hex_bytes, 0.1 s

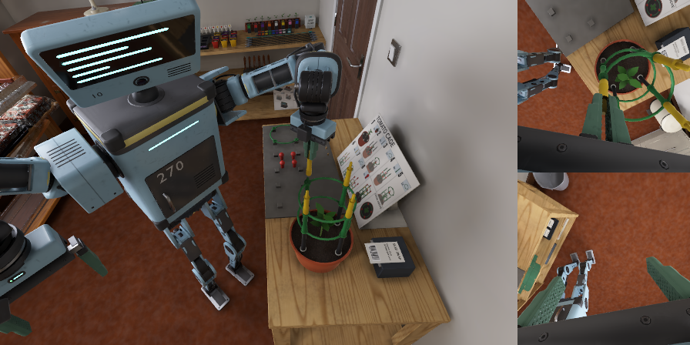R -348 414 153, 2 100 -2, -70 0 -72, 110. L 103 524 566, 0 100 0, 72 0 -69, 7. Base. Camera 973, -6 72 69, 100 9 0

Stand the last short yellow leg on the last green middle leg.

80080080080080080000080780D809800800800FFF800800800
